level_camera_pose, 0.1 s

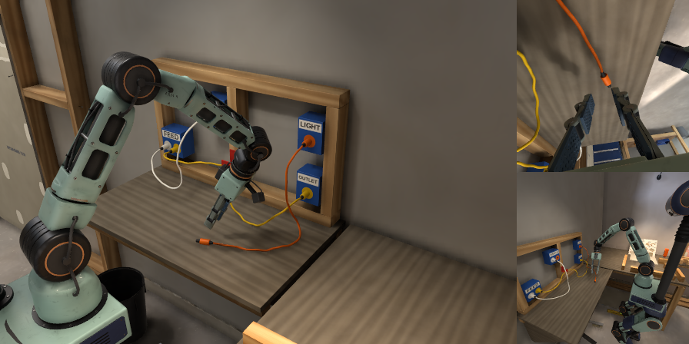R -132 680 1056, -43 88 20, -42 0 -91, 36. Camera 776, -1 45 89, 100 1 0
R467670514457588520458500409036

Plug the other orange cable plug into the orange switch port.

R466676513455588515469501405036
